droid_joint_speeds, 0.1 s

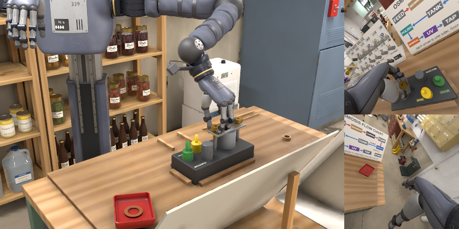R joints 113 21 -87 105 -103 91 -97, 507 -5 1224, 0 0 -100, 100 0 0, 96, tips 15 -12 123, 21 106 124, 4 106 125, -13 107 122, -28 104 102. L joints 84 75 -98 107 46 -74 90, 518 458 977, -1 0 -100, -67 -74 1, 21, tips 15 -28 124, 24 -63 125, 6 -64 125, -10 -40 66, -21 -39 59. Torso joints 760. Base. Camera 1510 294 1445, -92 4 -40, 4 100 0

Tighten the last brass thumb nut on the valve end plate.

[0.00, 0.00, 0.00, -0.02, 0.01, 0.00, -0.02, 0.00, 0.000, 0.000, 0.000, 0.000, 0.000, 0.000, 0.000, 0.000, 0.000, 0.000, 0.000, 0.000, 0.000, 0.000, 0.000, 0.01, 0.35, 0.00, -0.11, 0.57, 1.19, -1.95, 0.96, 0.002, -0.058, -0.032, -0.011, 0.024, -0.015, 0.000, 0.027, -0.018, 0.000, 0.000, 0.000, 0.000, 0.000, 0.000, -0.006, 0.000, 0.000, 0.00]
